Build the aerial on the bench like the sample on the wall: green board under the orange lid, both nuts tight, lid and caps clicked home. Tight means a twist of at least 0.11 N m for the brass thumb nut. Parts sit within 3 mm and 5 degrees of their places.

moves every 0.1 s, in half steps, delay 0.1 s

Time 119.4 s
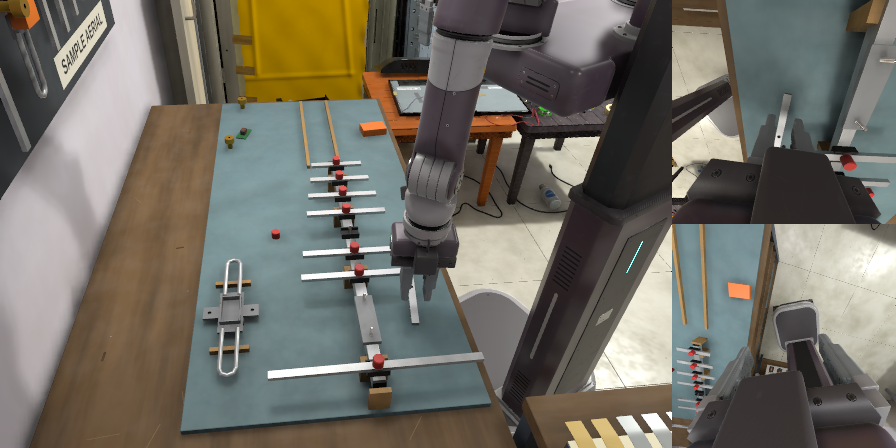C538 R564601548501600500585499553094e602487538 L535652400500600500400500504024e545528418

hold
hold
hold
L499498503
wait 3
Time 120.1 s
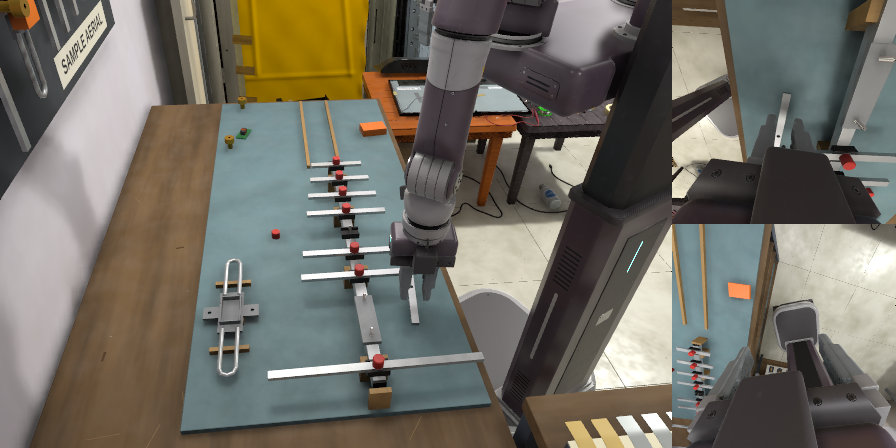C538 R564601548501600500585499553094e602487538 L534652401500600500400500504024e545528418

L503516501
L503530501
L501534502
L501528502499500498500
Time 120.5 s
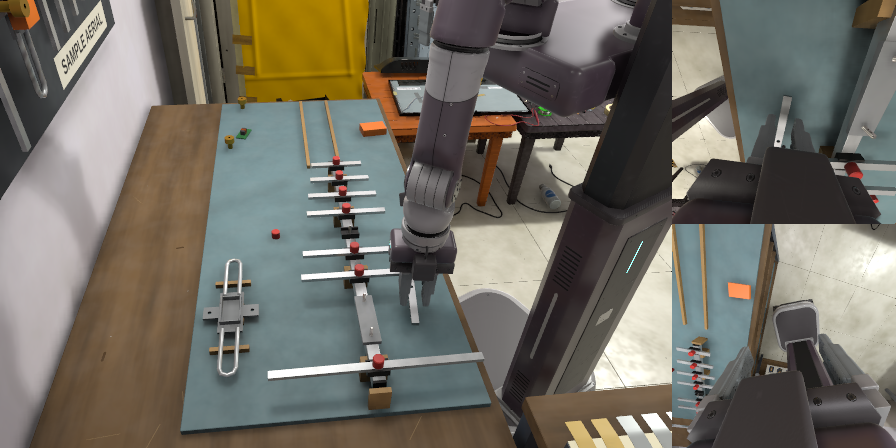C538 R564601548501600500585499553094e602487538 L534656401500600501400500504024e545531418

L501518502
L503510501
L502504499
L500502500500500500475
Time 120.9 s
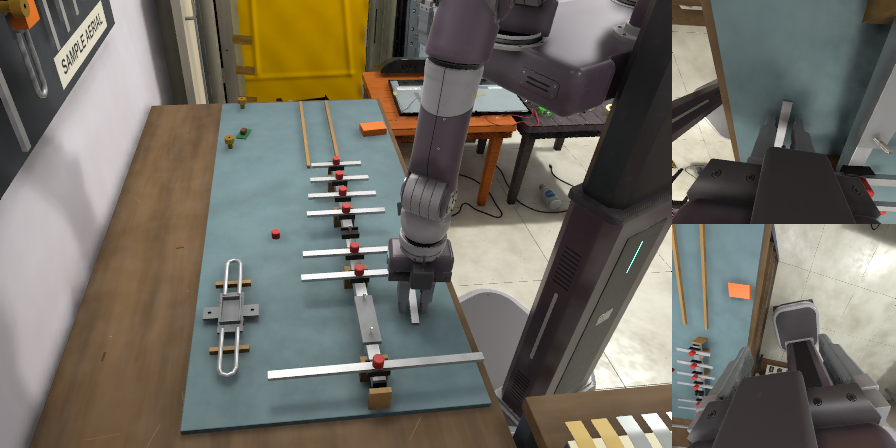C538 R564601548501600500585499553094e602487538 L535660401501600500400501504024e544536417

L500500500
hold
hold
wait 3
L501498502
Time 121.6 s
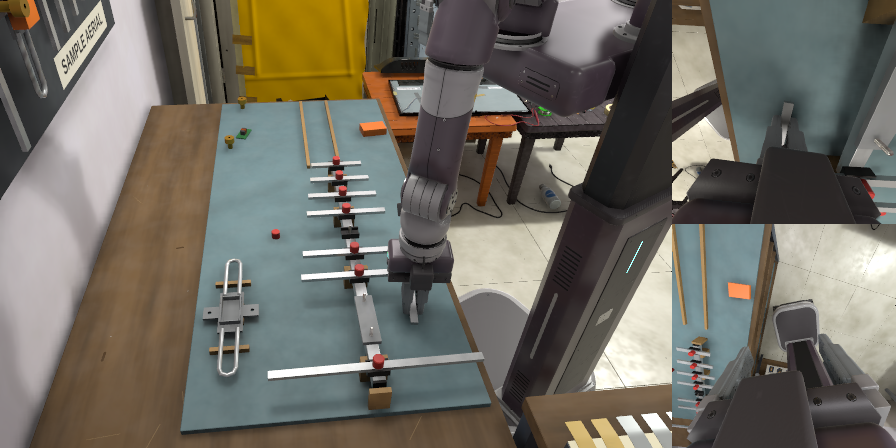C538 R564601548501600500585499553094e602487538 L534660401501600500400501504010e544536417

L503494501
L513488502
L522482504
L528482505
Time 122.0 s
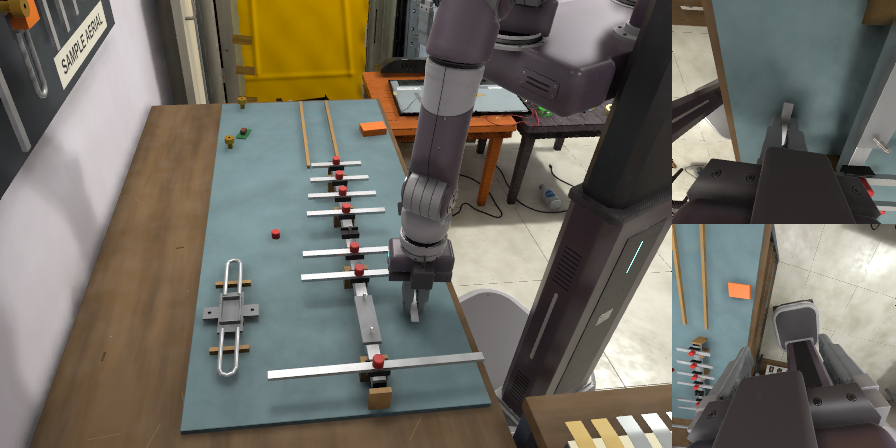C538 R564601548501600500585499553094e602487538 L535659401501600500400501504010e545535417

L527482504
L518476504
L506464503
L495442507500504500500
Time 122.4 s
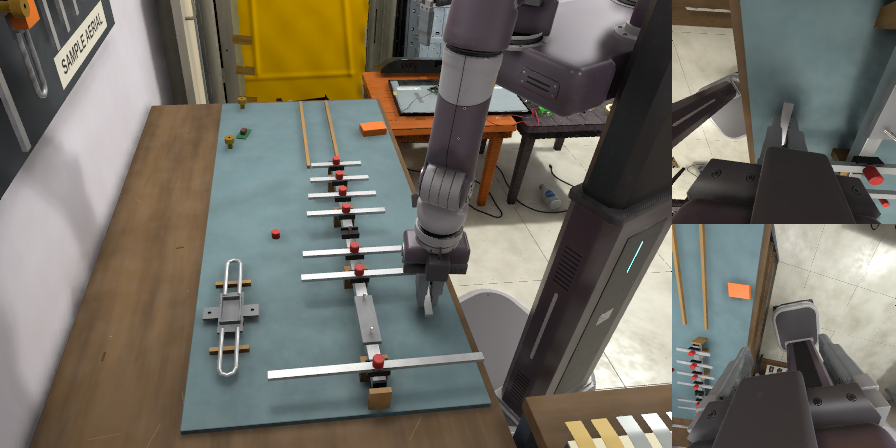C538 R564601548501600500585499553094e602487538 L540655401501600500400501504010e548531417

L484428513500510500500
L467440527501532502500
L449464541503554501500
L436482550502570499500
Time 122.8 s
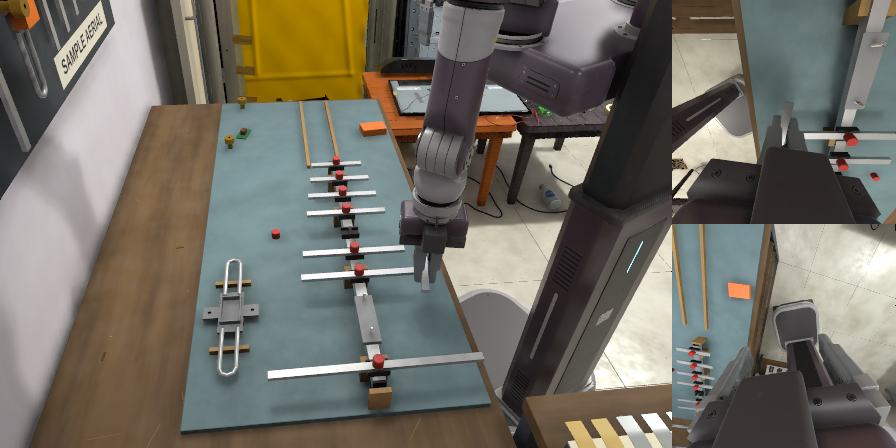C538 R564601548501600500585499553094e602487538 L537643404500600500401500514010e547519422

Re498500501 L429490554500578500500e452494546
L426492556501582502500
L428494557503580501500
L429496559503580501500
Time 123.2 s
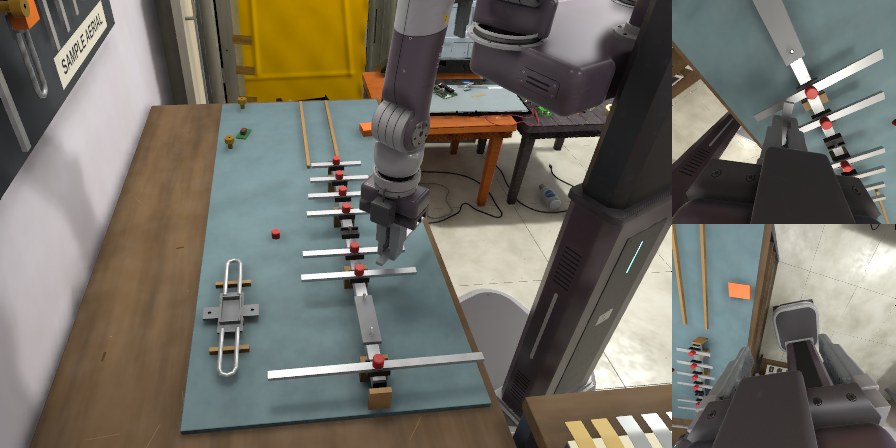C538 R564601548501600500585499553094e602487538 L522640415501600499422501562010e537517431

L428498557501582502500
L427498558501582502500
L427500555503576501500
L439506547503550501500
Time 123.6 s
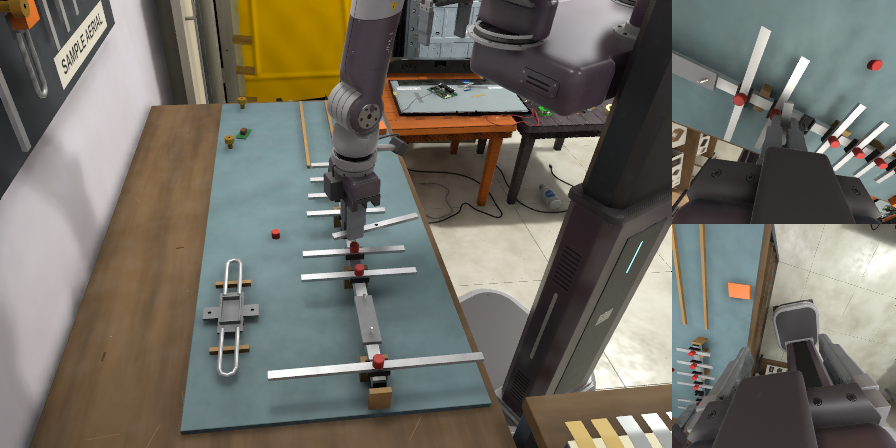C538 R564601548501600500585499553094e602487538 L508640427501600499469502595010e527517440

L455512538
L476510522
L491504509
hold
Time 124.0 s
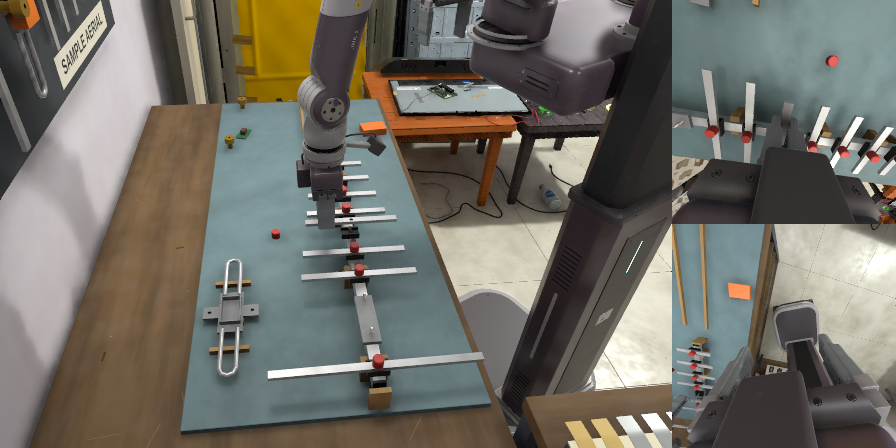C538 R564601548501600500585499553094e602487538 L498642434501600499490501599010e521520446

hold
hold
hold
L503504501
L504510500
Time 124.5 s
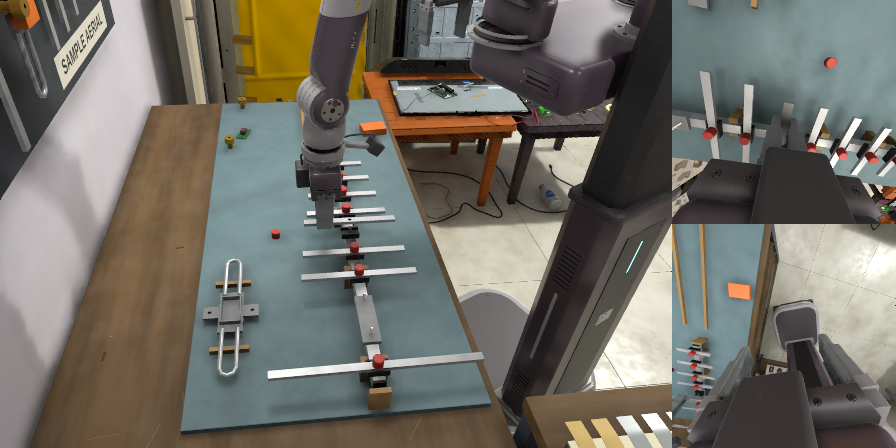C538 R564601548501600500585499553094e602487538 L497642435501600500490500599010e521520446

L504514500
L503514501
L503514501
L503514501
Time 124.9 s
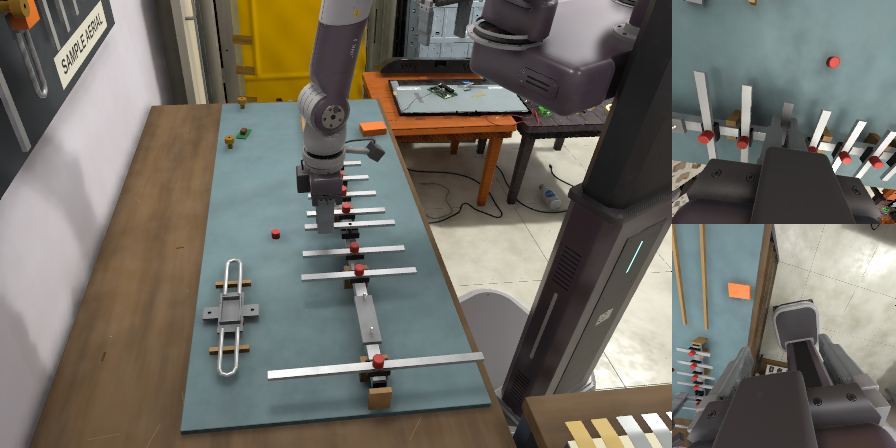C538 R564601548501600500585499553094e602487538 L498645435501600500490500599010e520523445

L503512501
L503510501
hold
L500500500
